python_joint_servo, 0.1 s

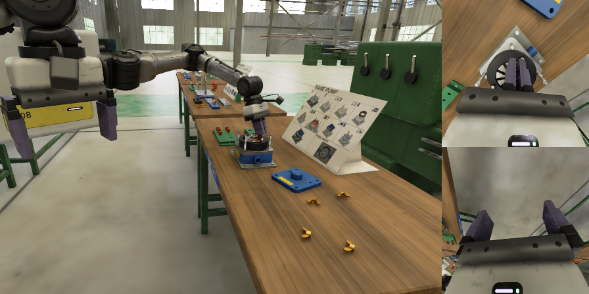R joints 105 26 -88 94 -76 98 -110, 519 -77 1131, 0 0 -100, 0 -100 0, 94. L joints 73 111 -89 112 88 -53 5, 317 624 947, 37 2 -93, 5 -100 0, 4. Torso joints 305. Camera 911 -175 1256, -66 66 -36, 70 72 2
right.servo_j([1.827, 0.448, -1.530, 1.644, -1.327, 1.704, -1.925])
right.gripper.move(0.094)
left.servo_j([1.283, 1.940, -1.551, 1.956, 1.541, -0.921, 0.081])
left.gripper.move(0.004)
torso.move(0.305)

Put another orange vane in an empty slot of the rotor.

left.servo_j([1.278, 1.937, -1.562, 1.953, 1.537, -0.906, 0.082])
left.gripper.move(0.000)
